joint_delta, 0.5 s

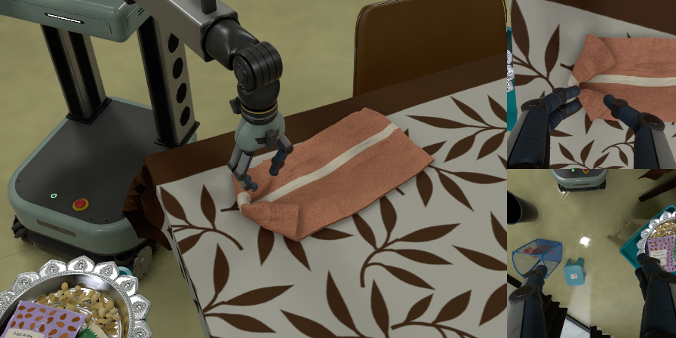R joints -21 104 260 0 -104 -69, 666 72 993, 0 0 -100, 0 100 0, 126, tips 0 -75 146, 12 74 147, -12 74 147. L joints 59 91 242 0 -92 -94, 393 736 848, 0 0 -100, -81 58 0, 33, tips 0 26 145, 12 -24 146, -12 -24 146. Torso joints 567. Camera 1093 1054 1673, -62 -30 -72, -39 92 -4

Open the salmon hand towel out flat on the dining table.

L509493501514488386501t500500500i500499500m500499500
